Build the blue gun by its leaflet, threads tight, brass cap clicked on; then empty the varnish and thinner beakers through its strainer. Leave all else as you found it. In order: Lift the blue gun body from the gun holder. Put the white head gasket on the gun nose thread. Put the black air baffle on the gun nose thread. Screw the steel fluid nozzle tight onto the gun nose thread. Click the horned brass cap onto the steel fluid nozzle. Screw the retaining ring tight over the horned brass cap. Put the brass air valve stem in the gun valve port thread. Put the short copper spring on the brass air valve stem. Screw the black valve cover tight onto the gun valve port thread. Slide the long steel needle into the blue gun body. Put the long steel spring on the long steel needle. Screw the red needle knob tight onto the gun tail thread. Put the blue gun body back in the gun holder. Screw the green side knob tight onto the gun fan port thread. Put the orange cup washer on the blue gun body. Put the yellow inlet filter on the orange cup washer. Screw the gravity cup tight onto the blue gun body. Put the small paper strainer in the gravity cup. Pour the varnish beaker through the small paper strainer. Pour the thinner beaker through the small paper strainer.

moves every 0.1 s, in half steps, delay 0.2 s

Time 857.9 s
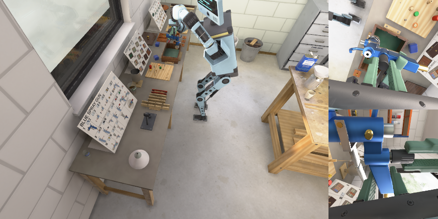C553 R516743665474494404524403500028e592763761 L528738669501600499400501504020e553669597

L497502499501602502500
L499502498500606500500
L499502498500608500500e477526491
L499502498500608500500
L499502498500608500500
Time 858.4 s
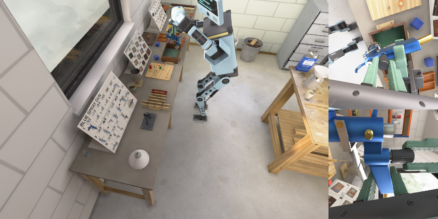C553 R515743665474494404524403500028e592763761 L528738669501600500451500587020e545677594

L499502498500606500500e483524498
L499502498501608502500
L500502500501608502500
L499502498498606501500e487524500
L497502499500606500500
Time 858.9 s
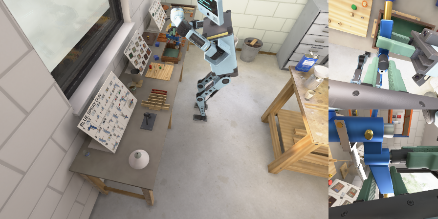C553 R516743665474494404524403499028e592763762 L528738669500600501539499592020e540684592

L499502498500604500500e488520499
L499502498500604500500e495510498
L499502498500606500500
L500504500500606500500e491518505
L500502500500606500500
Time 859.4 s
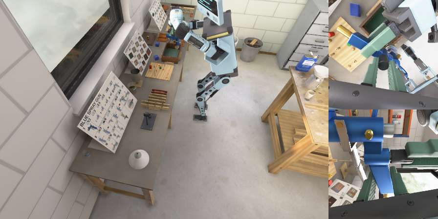C553 R516744665474494404524403500028e592763762 L528738669501600501598499518020e537689592

L499502498500606500500
L499504498500608500500e491522500
L499502498500608500500
L502502499500608500500e494516505
L502502499500606500500
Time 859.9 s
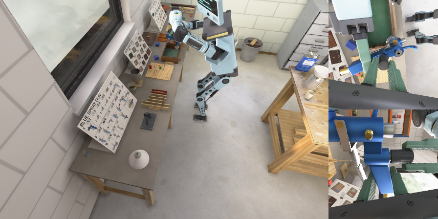C553 R515743665474494404524403500028e592763762 L527738669501600501567500426020e535695593

L499504498500608500500e495516503
L499504498500608500500
L501502497500606500500
L502502499500608500500e496510502
L500504500500608500500
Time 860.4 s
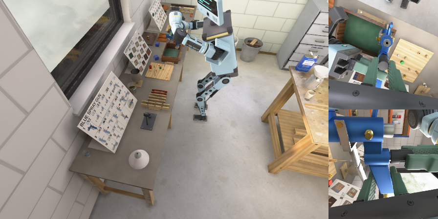C553 R515743665474494404524403499028e592763762 L527738669501600501474501404020e533699593

L499504498500608500500
L499504498500608500500e496518500
L501502497500602500500
L501502497500566500500
L502504499500526500500
